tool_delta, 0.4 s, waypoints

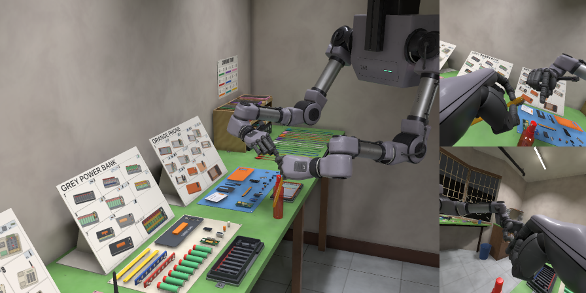R 190 522 1547, 55 71 -44, 9 -57 -82, 0, tips 21 44 80, 20 46 124, 5 43 74, -11 40 66, -27 37 60. L 209 532 1461, -23 50 84, 95 28 10, 1, tips 16 -34 108, 22 -54 109, 5 -45 63, -12 -43 55, -28 -41 51. Base. Camera 758, -1 30 96, 100 2 0

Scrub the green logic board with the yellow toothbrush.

R501501499500500500500t500500500i500501500m500500500r500500500l500500500 L504499498500500500499t503487494i499512491m500501501r500501500l500500500 B500500500
